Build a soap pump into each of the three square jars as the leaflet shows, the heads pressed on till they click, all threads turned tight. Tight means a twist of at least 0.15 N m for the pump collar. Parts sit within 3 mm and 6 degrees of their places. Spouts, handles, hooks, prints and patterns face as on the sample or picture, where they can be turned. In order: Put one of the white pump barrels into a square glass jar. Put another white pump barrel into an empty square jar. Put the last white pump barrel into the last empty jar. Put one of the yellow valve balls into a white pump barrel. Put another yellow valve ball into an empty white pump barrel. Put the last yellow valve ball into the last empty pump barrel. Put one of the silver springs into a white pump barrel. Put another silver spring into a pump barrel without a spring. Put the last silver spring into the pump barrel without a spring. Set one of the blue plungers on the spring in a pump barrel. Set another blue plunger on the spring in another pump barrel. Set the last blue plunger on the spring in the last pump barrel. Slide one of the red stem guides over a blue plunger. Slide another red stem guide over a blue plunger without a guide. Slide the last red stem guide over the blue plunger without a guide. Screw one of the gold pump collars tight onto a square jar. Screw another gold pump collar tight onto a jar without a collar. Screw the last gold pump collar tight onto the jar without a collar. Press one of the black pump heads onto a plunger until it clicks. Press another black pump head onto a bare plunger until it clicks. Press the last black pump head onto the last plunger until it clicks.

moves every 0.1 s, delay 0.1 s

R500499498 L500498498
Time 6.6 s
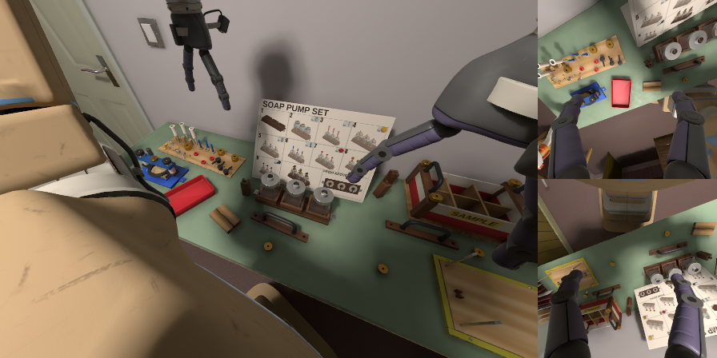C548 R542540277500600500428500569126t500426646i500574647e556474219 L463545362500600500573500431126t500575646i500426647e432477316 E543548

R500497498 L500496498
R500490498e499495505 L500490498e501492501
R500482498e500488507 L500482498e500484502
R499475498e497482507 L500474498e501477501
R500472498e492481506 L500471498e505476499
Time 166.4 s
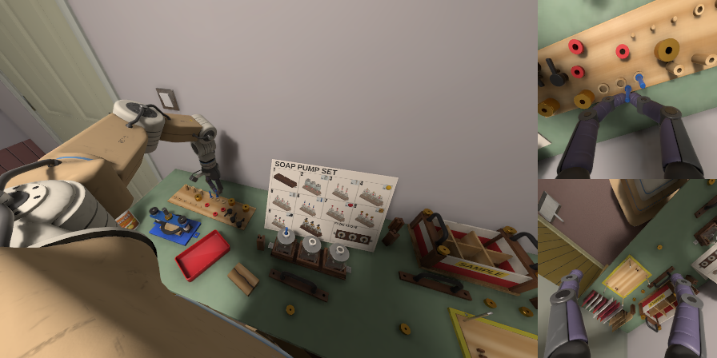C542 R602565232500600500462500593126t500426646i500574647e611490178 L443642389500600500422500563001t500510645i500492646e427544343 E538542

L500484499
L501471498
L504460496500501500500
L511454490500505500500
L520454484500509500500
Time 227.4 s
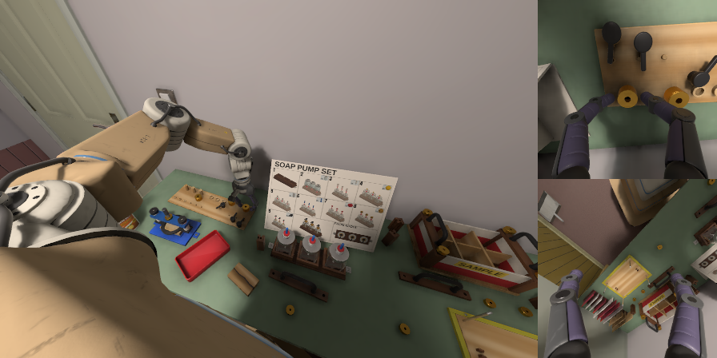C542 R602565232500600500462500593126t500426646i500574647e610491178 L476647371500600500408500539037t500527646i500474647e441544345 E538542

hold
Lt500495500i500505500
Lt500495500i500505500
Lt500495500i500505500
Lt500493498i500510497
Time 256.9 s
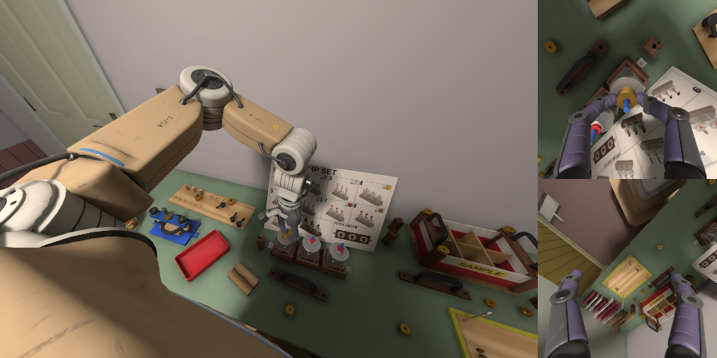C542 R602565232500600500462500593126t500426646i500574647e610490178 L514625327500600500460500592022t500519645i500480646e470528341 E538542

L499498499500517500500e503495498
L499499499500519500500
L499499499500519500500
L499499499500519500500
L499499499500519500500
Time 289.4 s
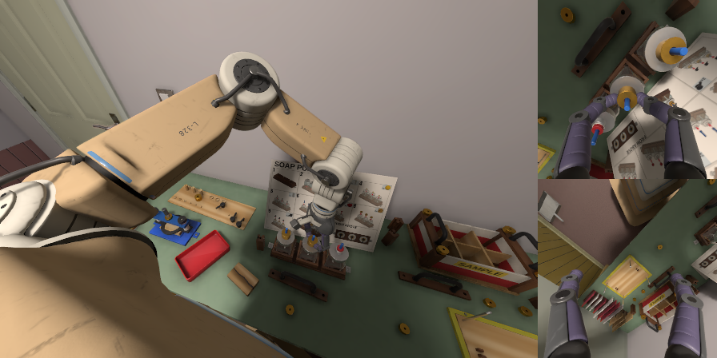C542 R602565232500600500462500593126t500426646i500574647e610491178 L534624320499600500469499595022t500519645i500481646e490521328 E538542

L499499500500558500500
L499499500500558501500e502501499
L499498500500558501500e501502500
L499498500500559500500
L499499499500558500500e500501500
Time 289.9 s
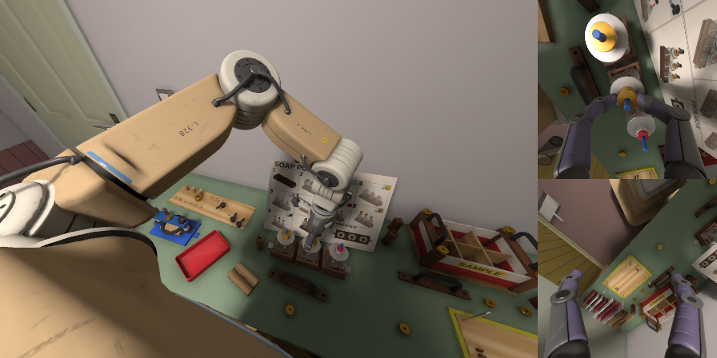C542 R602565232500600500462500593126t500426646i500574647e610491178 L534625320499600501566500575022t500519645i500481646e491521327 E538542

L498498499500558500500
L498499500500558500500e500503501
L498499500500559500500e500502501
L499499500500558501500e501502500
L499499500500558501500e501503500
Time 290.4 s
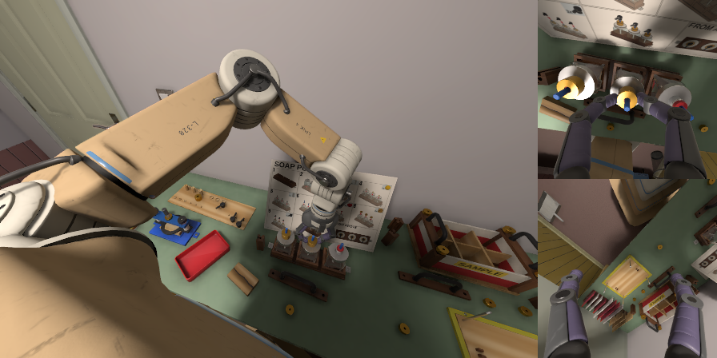C542 R602565232500600500462500593126t500426646i500574647e610491178 L534625320500600501596501471022t500520645i500481646e491521327 E538542

L498498500500557500500
L498498500499558500500e499500501
L498499500500557500500e501503500
L499499500500553500500e501503500
L498498500500544500500
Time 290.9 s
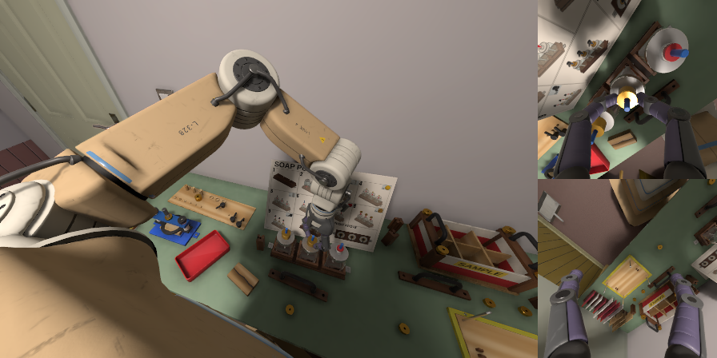C542 R602565232500600500462500593126t500426646i500574647e610491178 L534625320500600501534501406022t500520645i500481646e490521328 E538542

L498498500500530500500t500484494i500525490
L499499499500515500500t500501500i500501500
L499499499t500502500i500498500
Lt500503500i500497500
hold
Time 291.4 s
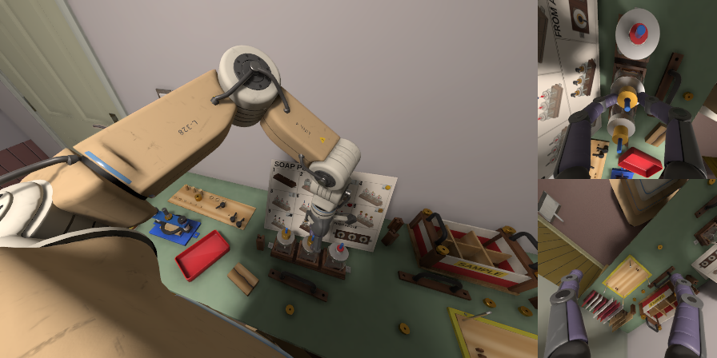C542 R602565232500600500462500593126t500426646i500574647e610491178 L534625320500600501488501401026t500522645i500479647e491520327 E538542

hold
Li500498500
Lt500501500
L499499500500492500500t500502500i500498500
L499499500500479500500t500502501
L499498500500464500500
L499498500500452499500
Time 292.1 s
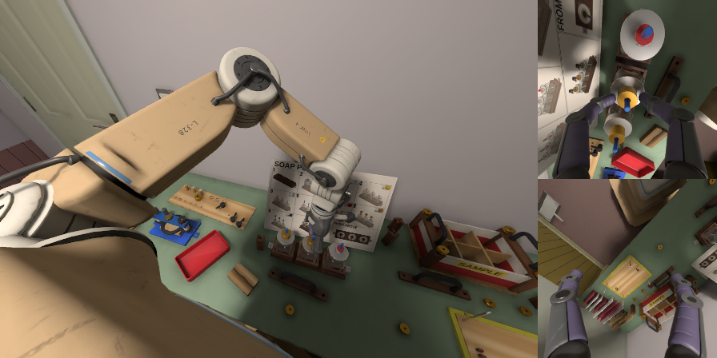C542 R602565232500600500462500593126t500426646i500574647e610491178 L534625320500600501501501400033t500525646i500475646e490521327 E538542

L498499500500445499500
L498499499501442500500
L499499499501442500500
L499499499500443499500
L499499500500442499500
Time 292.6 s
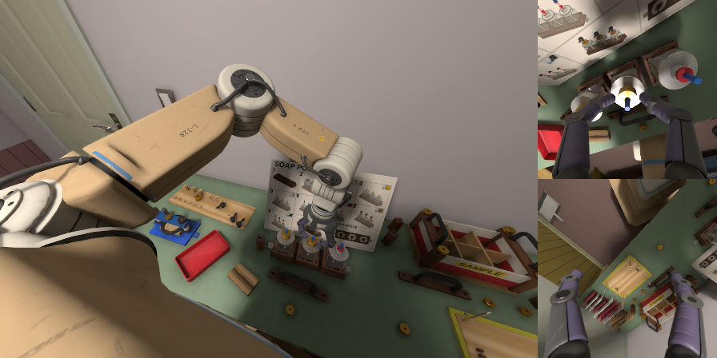C542 R602565232500600500462500593126t500426646i500574647e610491178 L534625320499600501588501453034t500526646i500475646e488528331 E538542

L498499500500443500500
L498499500500441500500
L499499500501443500500e502502500
L499499499501442500500
L499498499501442499500e501499498
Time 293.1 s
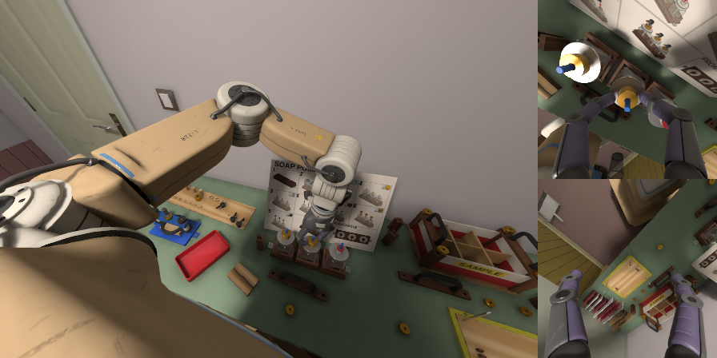C542 R602565232500600500462500593126t500426646i500574647e610491178 L534625320499600501591501542034t500526646i500475646e488532332 E538542

L498499499500441499500e500498500
L499498500500443499500e501496499
L499499500500443500500e502499499
L498500500500442500500e501502499
L499498500500442499500e499501501
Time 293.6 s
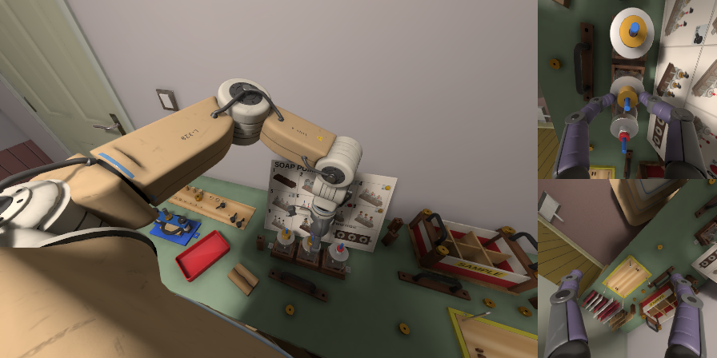C542 R602565232500600500462500593126t500426646i500574647e610491178 L534625320499600500509500600034t500526646i500475646e488531332 E538542

L499498500500442499500e499501501
L498499500500442500500e500503501
L498500500500442500500e500502501
L499499499501441499500e500501501
L499498499501441499500e500500501
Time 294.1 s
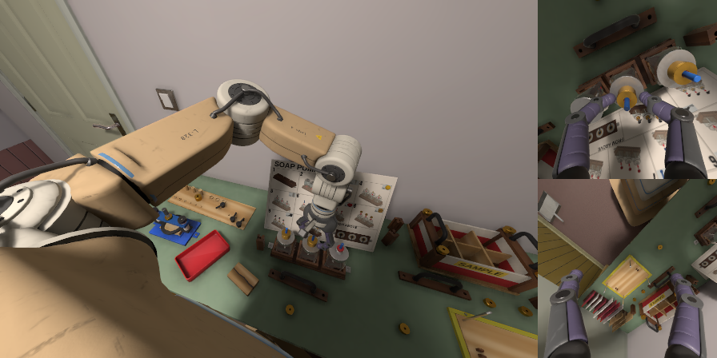C542 R602565232500600500462500593126t500426646i500574647e610491178 L534625320499600500420499560034t500526646i500475646e487532332 E538542

L498498500500442499500e499501500
L498499500500442500500e501502500
L499499500500446500500
L499499499500455499500
L498498500500470499500e498504502
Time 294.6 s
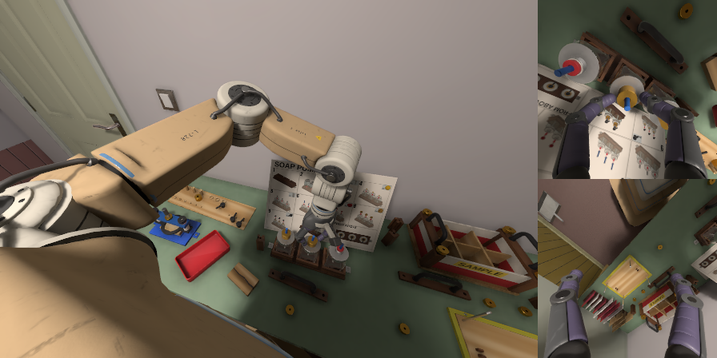C542 R602565232500600500462500593126t500426646i500574647e610491178 L534625320499600500411500455034t500526646i500475646e487534333 E538542

L498499500500486500500
L499499500500496500500
hold
L498499499
hold
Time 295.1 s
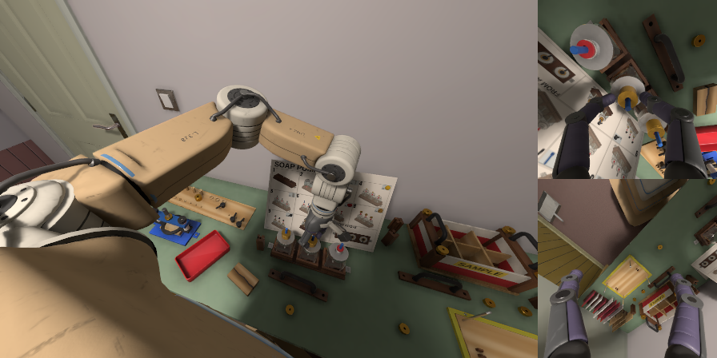C542 R602565232500600500462500593126t500426646i500574647e610491178 L534625320500600500421500439034t500526646i500475646e487534333 E538542

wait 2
Lt500494500i500505500
hold
Lt500494500
Lt500499500i500501500
Lt500487495i500518493
Lt500475488i500534483
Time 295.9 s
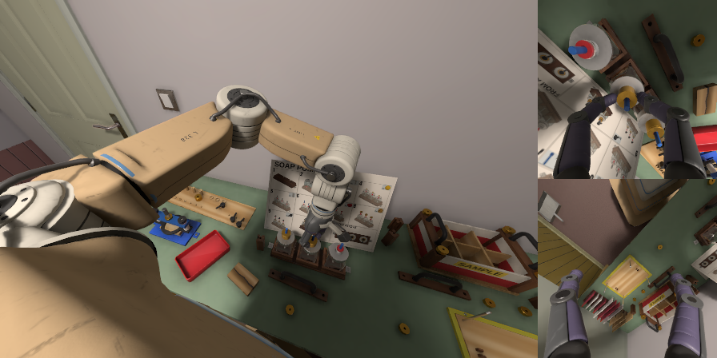C542 R602565232500600500462500593126t500426646i500574647e610491178 L534625320500600500421500439027t500521647i500478647e487534333 E538542

L499498500500502500500t500467482i500544473
L499498499500511500500t500469483
L499498499500522500500i500544473
L499498499500534500500
L499498500500542500500
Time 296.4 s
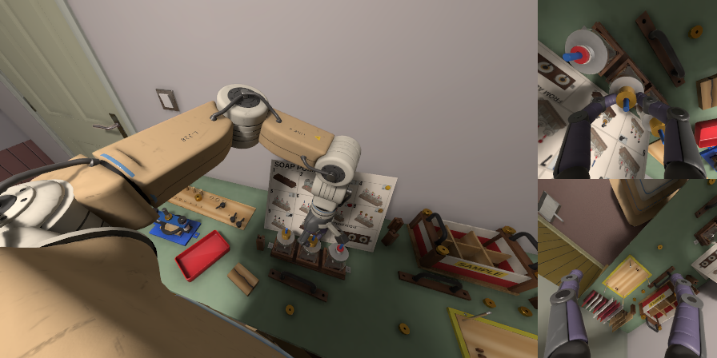C542 R602565232500600500462500593126t500426646i500574647e610491178 L534625320500600500412500452022t500518645i500479646e487533332 E538542

L498498500500547500500e503489496
L499498500500547500500
L499498500500547500500
L499498499500545500500
L498498499500539500500
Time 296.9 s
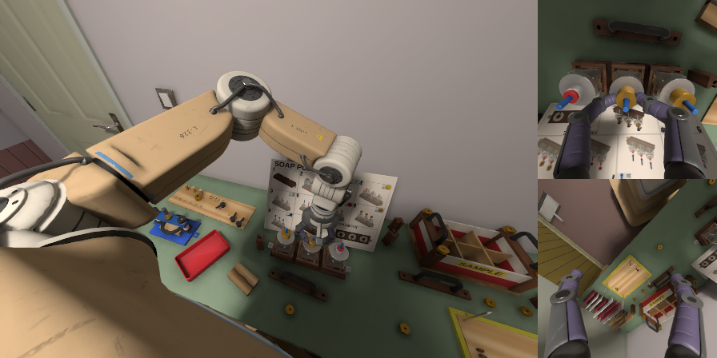C542 R602565232500600500462500593126t500426646i500574647e610490178 L534624320500600500408500538022t500518645i500479646e488527331 E538542

L498498500500531500500e503491496
L499498500499523500500
L499498500500517500500
L498499500500518500500
L499498499500521500500
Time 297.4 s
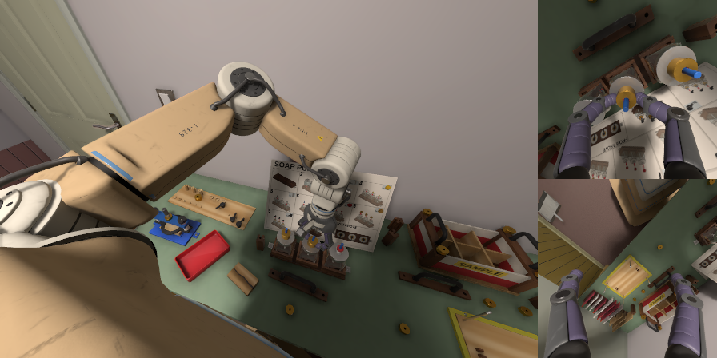C542 R602565232500600500462500593126t500426646i500574647e610491178 L534625320500600500433500574022t500518645i500479646e489525330 E538542

L499498499500522500500
L499498500500523500500
L498498500500523500500
L498498500500523500500
L498499499500522500500
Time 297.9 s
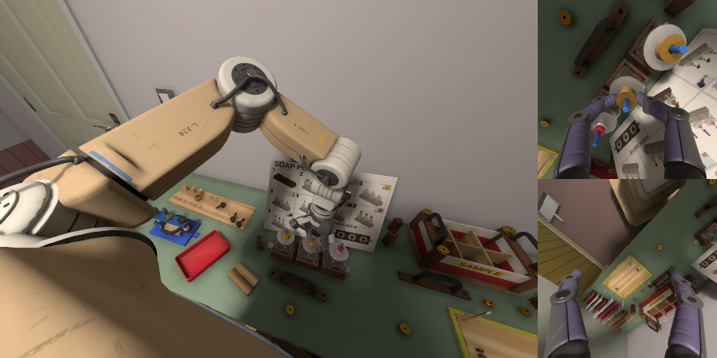C542 R602565232500600500462500593126t500426646i500574647e610491178 L534625320500600500467500594022t500518645i500479646e489523329 E538542

L499499499500522500500
L499498499500517500500
L498499500500493500500
hold
hold
